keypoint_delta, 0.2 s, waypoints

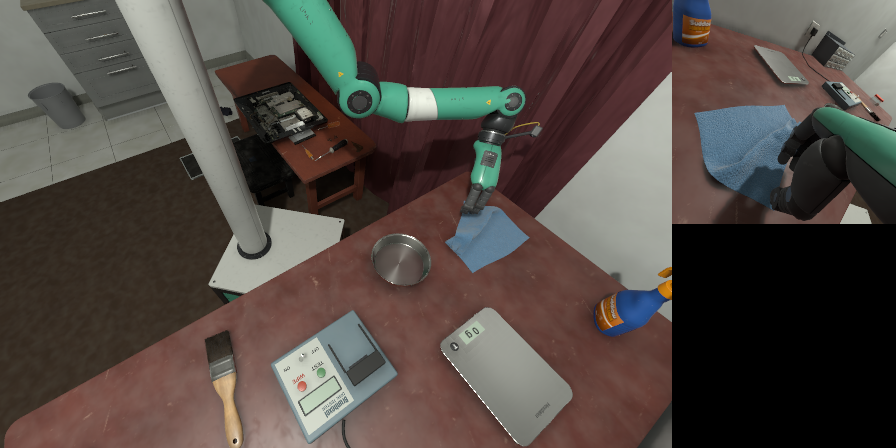R 393 647 554, 0 100 0, -39 0 -92, 36, tips 21 30 153, 30 86 155, 6 86 154. Camera 989, 0 81 59, 100 0 0

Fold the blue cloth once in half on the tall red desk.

R498516498498500496504501504t500500500i500500500m500500500
